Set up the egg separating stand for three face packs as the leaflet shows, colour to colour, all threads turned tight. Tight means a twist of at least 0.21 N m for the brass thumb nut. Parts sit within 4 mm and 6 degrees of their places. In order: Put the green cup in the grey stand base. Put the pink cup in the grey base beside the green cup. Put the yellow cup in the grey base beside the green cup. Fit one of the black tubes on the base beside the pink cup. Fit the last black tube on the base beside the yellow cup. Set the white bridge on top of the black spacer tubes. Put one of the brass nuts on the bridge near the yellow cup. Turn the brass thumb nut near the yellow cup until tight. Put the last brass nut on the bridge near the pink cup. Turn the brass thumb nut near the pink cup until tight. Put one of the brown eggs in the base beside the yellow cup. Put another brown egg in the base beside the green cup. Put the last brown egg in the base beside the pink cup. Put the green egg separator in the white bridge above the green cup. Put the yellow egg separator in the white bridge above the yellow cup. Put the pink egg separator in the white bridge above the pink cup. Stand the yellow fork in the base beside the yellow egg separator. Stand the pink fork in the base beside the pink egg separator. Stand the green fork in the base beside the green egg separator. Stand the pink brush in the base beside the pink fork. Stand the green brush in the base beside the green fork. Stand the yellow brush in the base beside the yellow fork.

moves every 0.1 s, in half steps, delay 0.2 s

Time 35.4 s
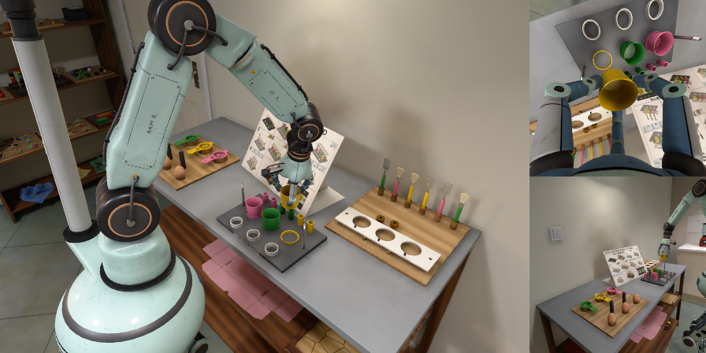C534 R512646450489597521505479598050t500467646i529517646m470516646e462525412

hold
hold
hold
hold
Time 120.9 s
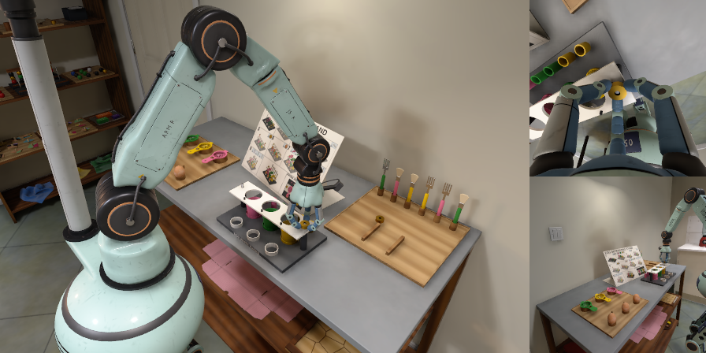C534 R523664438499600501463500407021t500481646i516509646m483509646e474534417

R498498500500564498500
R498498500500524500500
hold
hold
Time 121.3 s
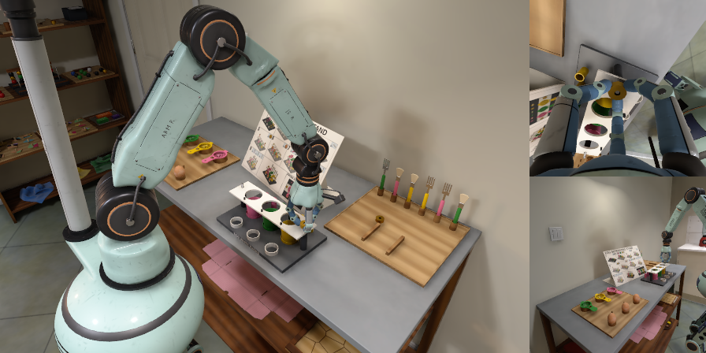C534 R523664438500600501417501444021t500481646i516509646m483509646e473533417

Rt500505498i493498498m507496497
R500498500500492500500t500501500i499500500m501500500
R500498500500454500500t500498500i502501500m498501500
R500500500500412500500t500496500i503502500m497502500
R498500500500394500500
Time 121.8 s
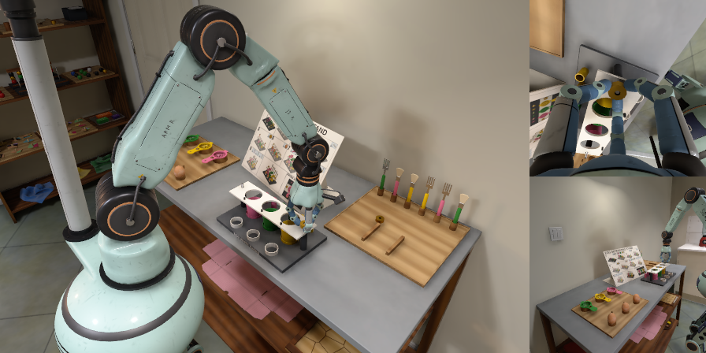C534 R523664438500600501418501443023t500481647i517510646m483509647e473533417

R500500500500390500500
R500500500500388500500t500499500m498501500
R500500500500390500500t500499500i501501500
R500500500500390500500m499501500
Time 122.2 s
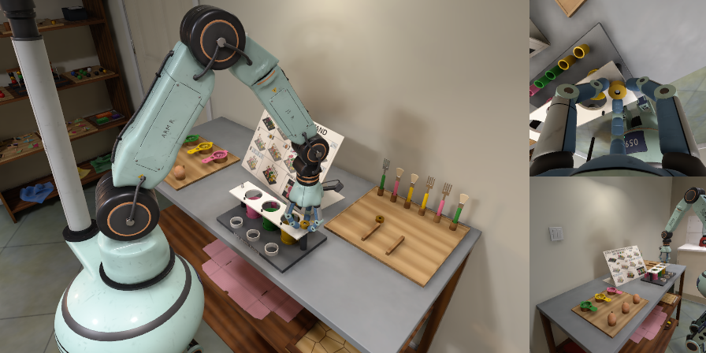C534 R523664438500600500477500403029t500477647i519511646m480511647e473533417

R500500500500388502500i501501500
R500500500500390502500
R500500500502390500500
R500500500502390500500
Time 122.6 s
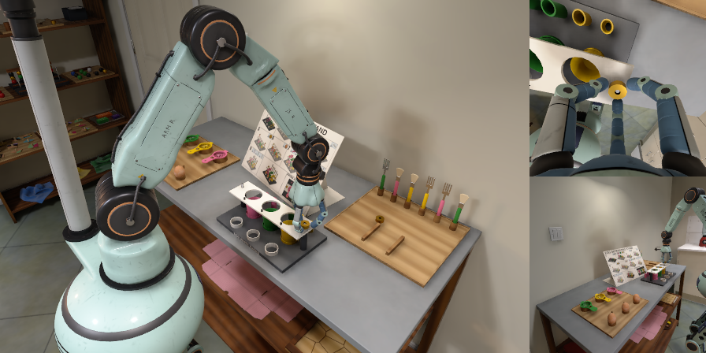C534 R523664438499600499556500417032t500476647i520512646m479512647e473534418

R500500500500390500500
R500500500500388500500
R500500500500388500500
R500500500500388500500
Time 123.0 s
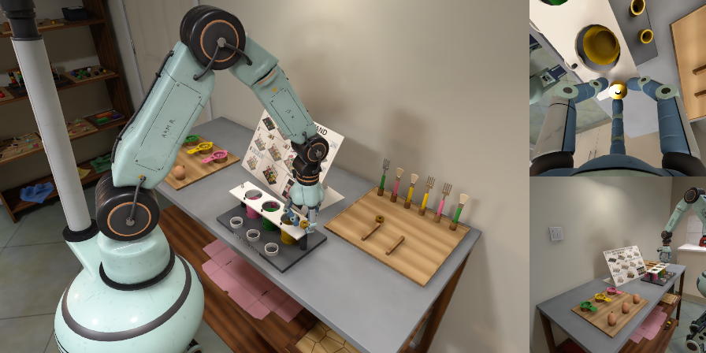C534 R523664438500600499599500485032t500476647i521512646m479512647e473533418

R500500500500390502500
R500500500500390502500
R500500500500390500500
R500500500502388500500
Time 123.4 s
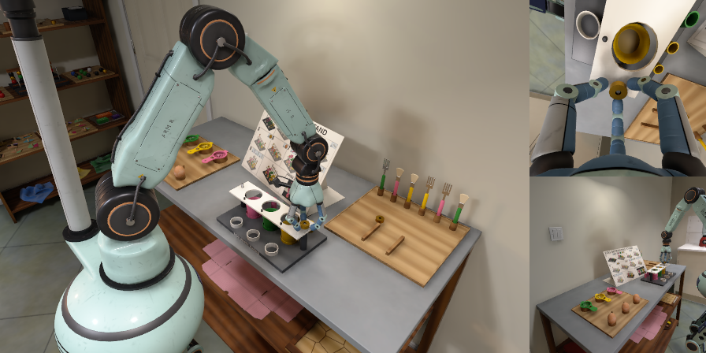C534 R523664438500600499578500563032t500476647i521512646m479512647e473533418

R500500500500388500500
R500500500500388500500
R500500500500388500500
R500500500500390500500
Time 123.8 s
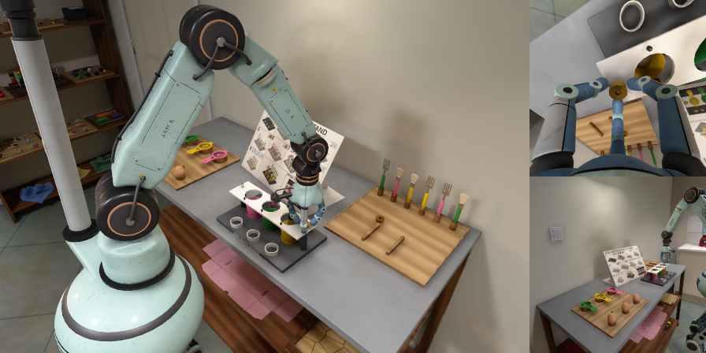C534 R523664438501600500507500600032t500476647i521512646m479512647e473533418

R500500500500390500500
R500500500502390500500
R500500500502390500500t500505500i496498500m505497500
R500500500500388500500
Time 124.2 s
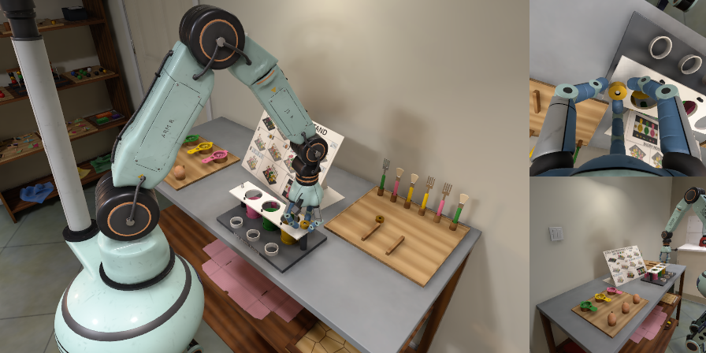C534 R523664438501600500431501572032t500476647i521512646m479512647e473533417

R500500500500396500500t500505500i496498500m505497500
R500500500500434500500i496497500m505497500
R500500500500484500500t500500499i496497500m501500499
R500500500500542500500t500503499i499499500m504499499
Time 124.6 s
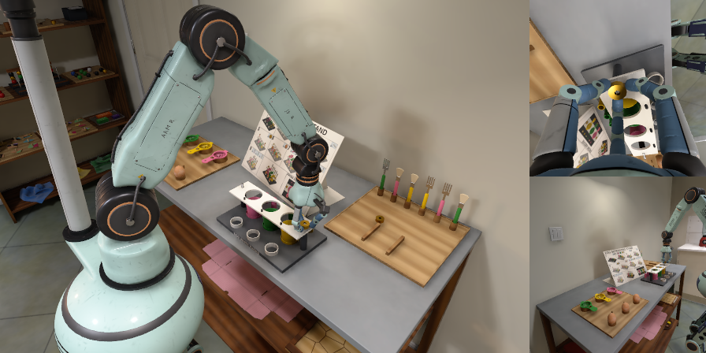C534 R523664438500600501400500500025t500479647i518511646m482510647e473533417

R500500500500588500500t500507497i495497497m509496496
R500500500500608500500t500511496i489495494m513492494
R500500500498610500500t500512495i485494492m515489491
R500500500498610500500
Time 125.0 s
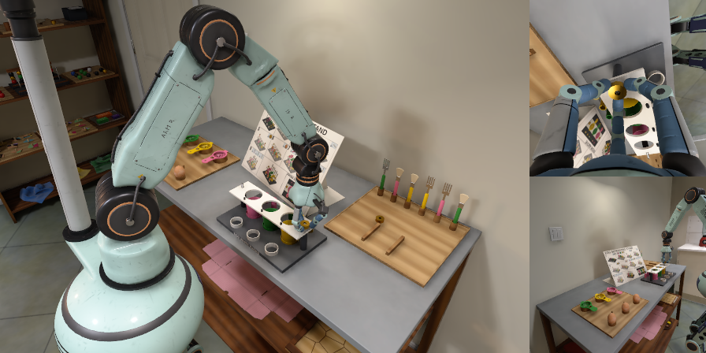C534 R523664438500600501403500523023t500481647i517509647m483511647e473533417

R500500500500610500500i485495493
R500500500500612500500m513489492
R500500500500612500500i485496493
R500500500500610500500
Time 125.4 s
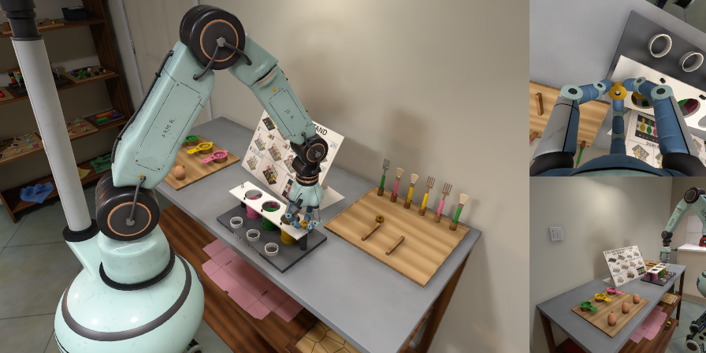C534 R523664438501600500451500587021t500482646i517508646m484510647e473533417

R502500500500612500500
R502500500498612500500
R502500500498612500500
R502500500500610500500
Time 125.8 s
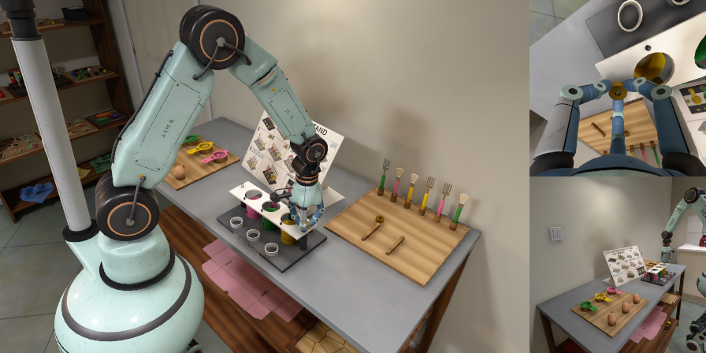C534 R523664438501600500531500595021t500482646i516509646m484510647e473533418

R502500498500612500500
R502500498500610500500i485496493m513488492
R502500498500610500500
R500500498500612500500
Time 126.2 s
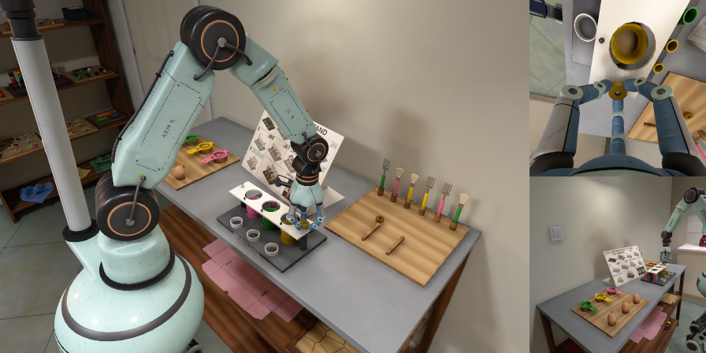C534 R523664438500600499591500541021t500482646i516509646m484510647e473534418

R500500498498610500500i484497493
R500500498498610500500
R500500498500610500500
R500500496500612500500
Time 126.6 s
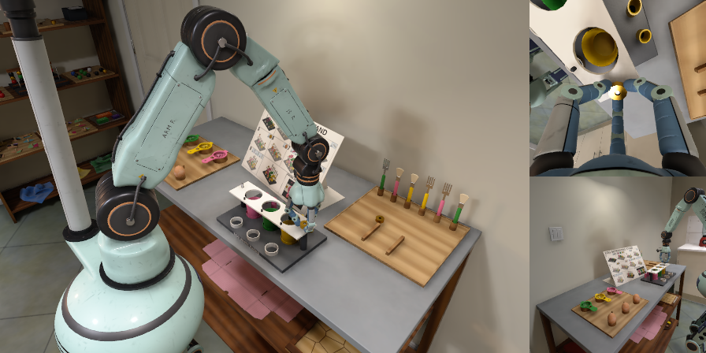C534 R523664438499600499592500461021t500482646i516509646m484509647e474534418

R498500496500612500500
R498500498498610500500
R498500498498610500500
R498500498498612500500
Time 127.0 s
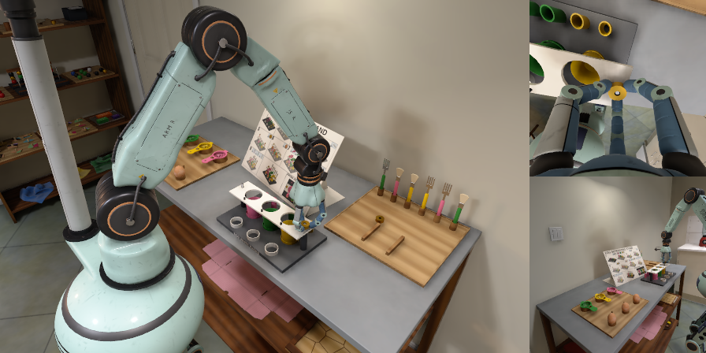C534 R523664438499600500534501406021t500482646i515509646m483509647e474534418

R498500498500610500500
R498500498500610500500
R498500500498604500500
R498500500498566500500
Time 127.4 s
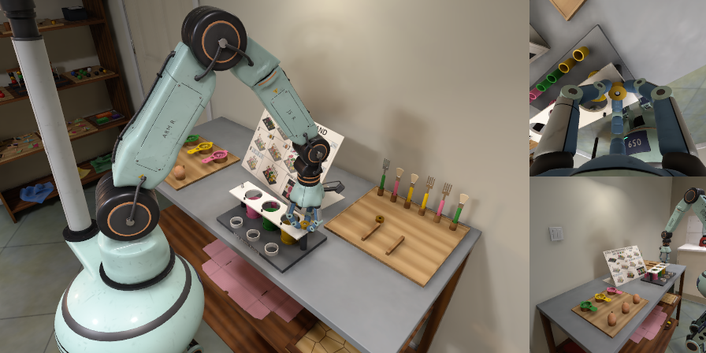C534 R524664438499600501454500411021t500482646i515510646m483509647e474534417

hold
hold
R498498500500500500500
Rt500508497i489497495m511492494
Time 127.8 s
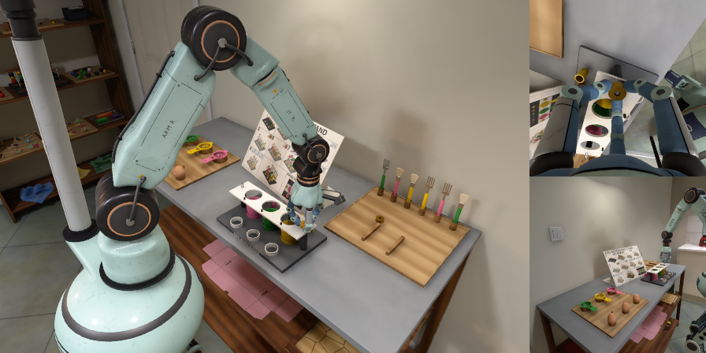C534 R523664438500600501417500444021t500482646i515510646m483509647e474534417

Rt500503499i496499498m504497498
R498498500500492500500t500499500i501501500m499500500
R498500500500458500500t500497500i503502500m497501500
R498500500500420500500t500496500i504503500m496502500
R500500500500400500500t500497499i503502500
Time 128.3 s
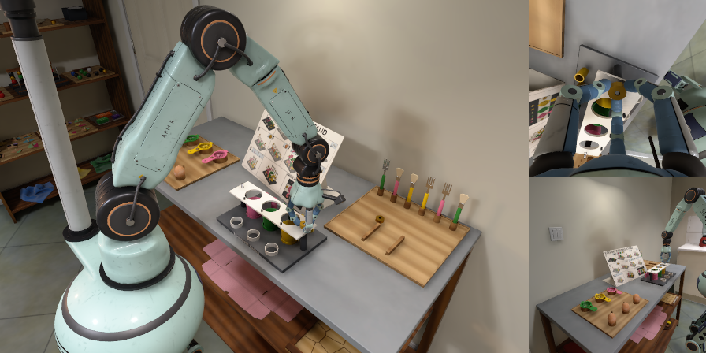C534 R523664438500600501420500440024t500480647i516510646m481509647e474533417

R500500500500396500500m498502500
R500500500500396500500i502500500
R500500500500398502500
R500500500500398502500m501501499
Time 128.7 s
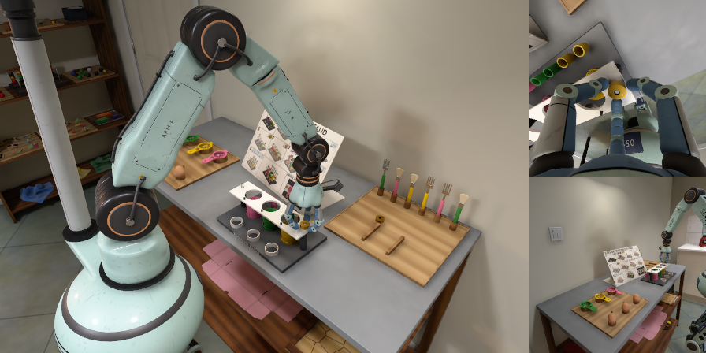C534 R523664438500600500480500402032t500476646i519512646m478511647e474534417

R500500500502398500500
R500500500502398500500
R500500500500398500500
R500500502500398500500
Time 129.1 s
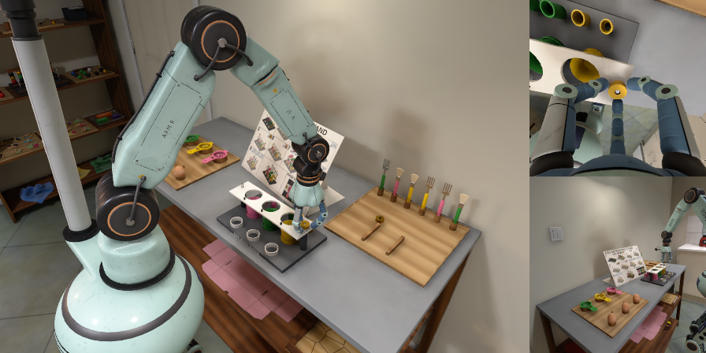C534 R523664438499600500554500416032t500476646i521512646m479512646e474534418

R500500502500398500500
R500500500500400500500
R500500498500398502500
R500500500500398502500
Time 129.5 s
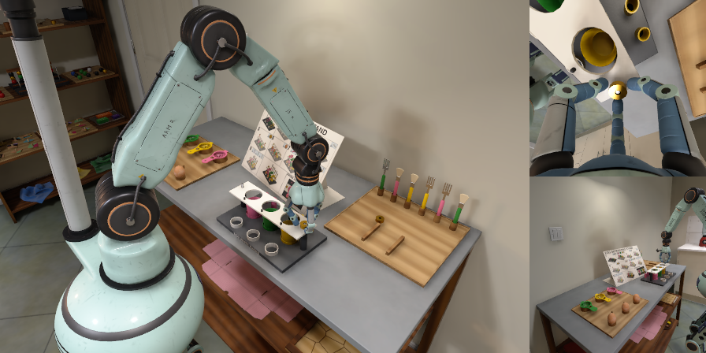C534 R523664438500600499597500476032t500476646i521512646m479512646e474534418

R500500500502398500500
R500500500502396500500
R500500500500398500500
R500500500500398500500
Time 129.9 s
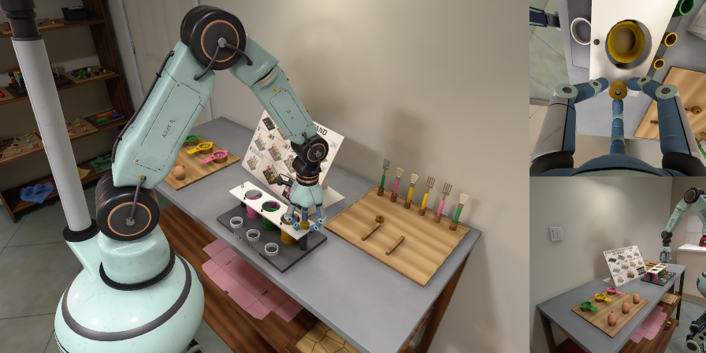C534 R523664438500600500586500550032t500476646i521512646m479512646e473534418

R500500500500398500500
R500500500500396500500
R500500500500398500500
R500500500500400500500
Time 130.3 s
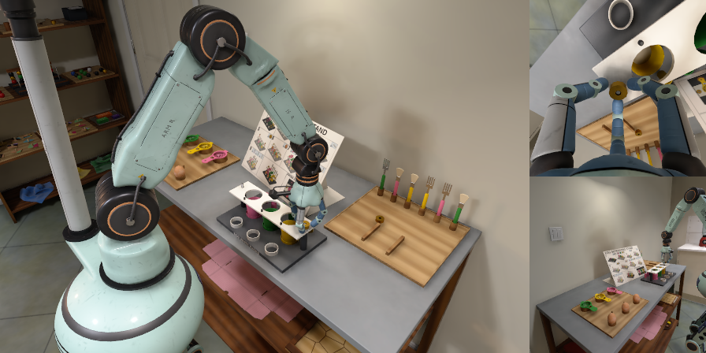C534 R523664438501600500527500596032t500476646i521512646m479512646e473533418

R502498500500404500500t500504500i496498500m503498500
R502500500500440500500
R500500500500478500500t500504500m503498500
Rt500504500i501500500m504498500
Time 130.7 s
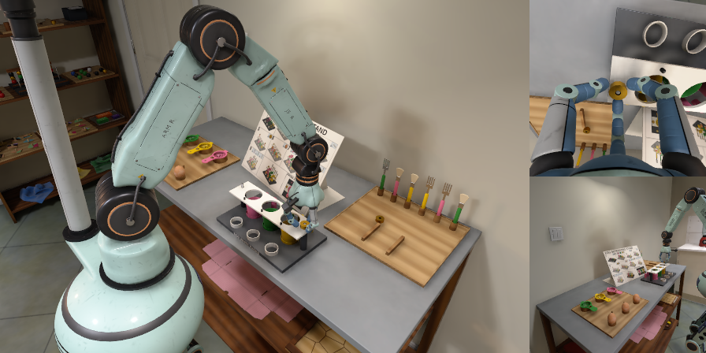C534 R523664438501600500459500591029t500478646i519511646m480512646e473533418

Rt500504500i501500500
Rt500499500i499499500m501500500
R500500500500508500500t500506497i490494496m508495496
R500500500500542500500t500512494i482490491m516490491
R500500500500580500500t500514493i482490490m518489489
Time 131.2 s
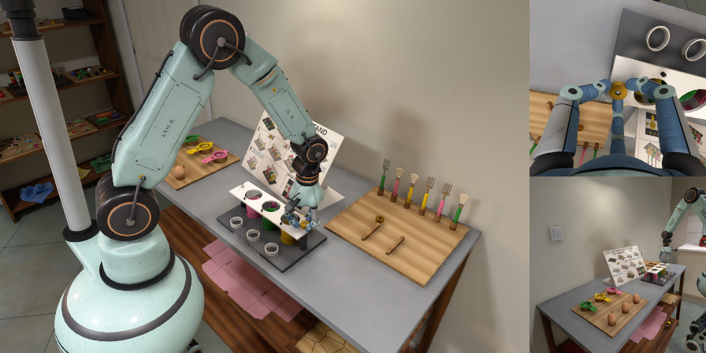C534 R523664438501600500455500589025t500481647i519511647m482510647e473533418

R500500500500598500500t500510495i486493492m514491492
R500500500500600500500t500511495i485493492m514491492
R500498500500600500500t500512494i483492491m516489490
R502498500500602500500t500514493i480491489m518488489
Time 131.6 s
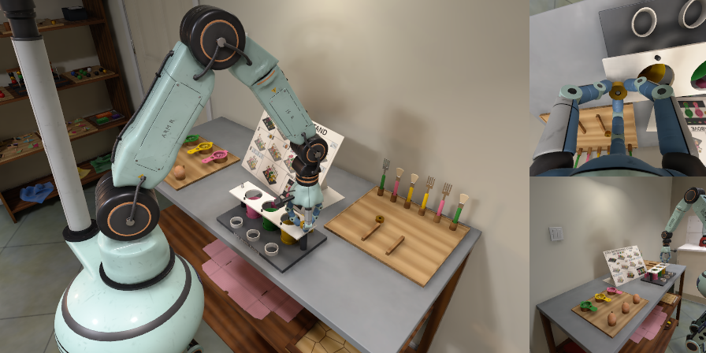C534 R523664438501600500503500600021t500482645i517509646m484510646e473533418

R502500500500602500500t500515493i480490489m519487488
R502498500500600500500
R502498500498600500500
R502500498498600500500
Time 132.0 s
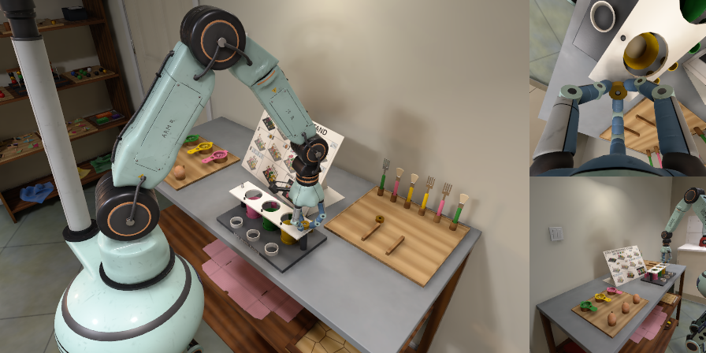C534 R523664438500600500570500571021t500482645i517509646m484510646e473534418

R500500498500600500500
R500498498500602500500i479492489
R500498498500602500500
R500500498500600500500
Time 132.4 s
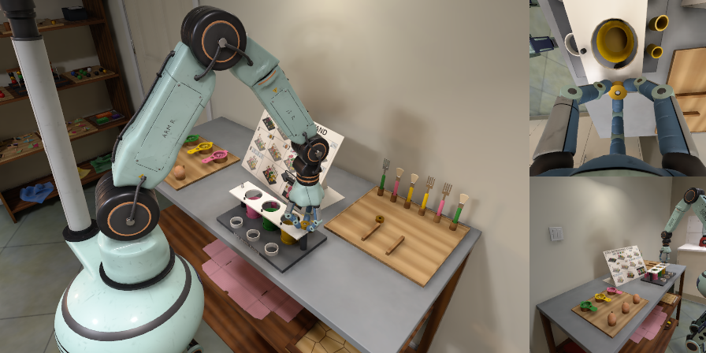C534 R523664438500600499600500505021t500482646i517508646m484509646e474534418

R500500498498602500500
R500498498498600500500
R500498498498600500500
R500500498500600498500t500513494i482494491m515488491
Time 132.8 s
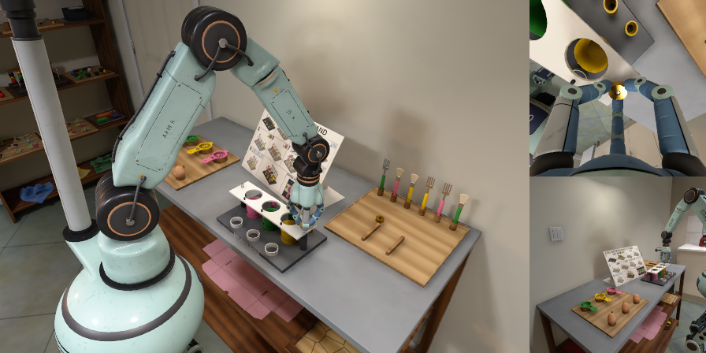C534 R523664438499600500576501435021t500482646i517509646m484509646e474534418

R500500498500602498500t500515493i480493490m517487489
R500498498500600500500t500513494i482494492m515488491
R500498498498590500500t500515492i480493489m516486489
R500500498498580500500t500516492i479493489m516484489
